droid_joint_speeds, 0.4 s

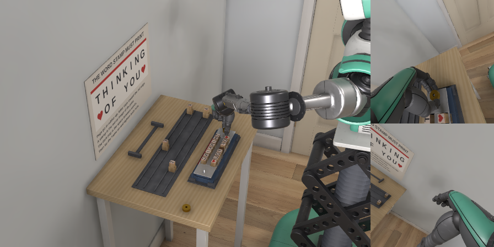R joints -2 138 41 109 118 -68 47, 441 -179 1278, 0 0 -100, 100 0 0, 96, tips 15 -12 123, 21 106 124, 4 106 125, -13 107 122, -28 104 102. L joints 114 53 -133 114 111 -25 -30, 428 113 888, 0 -1 -100, -33 94 -1, 17, tips 15 -30 124, 24 -62 124, 6 -62 125, -10 -43 56, -22 -42 51. Torso joints 278. Base. Camera 45 1426 1939, 30 -74 -60, -92 -38 0

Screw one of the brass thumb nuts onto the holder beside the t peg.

[0.00, 0.00, -0.01, 0.01, 0.00, 0.01, 0.00, 0.00, 0.000, 0.000, 0.000, 0.000, 0.000, 0.000, 0.000, 0.000, 0.000, 0.000, 0.000, 0.000, 0.000, 0.000, 0.000, -0.71, -0.19, 0.89, -0.65, 0.57, -1.22, -1.74, 0.98, 0.001, -0.010, -0.005, -0.002, 0.006, 0.001, 0.000, 0.003, -0.001, 0.000, 0.000, 0.000, 0.000, 0.000, 0.000, 0.003, 0.000, 0.000, 0.000]
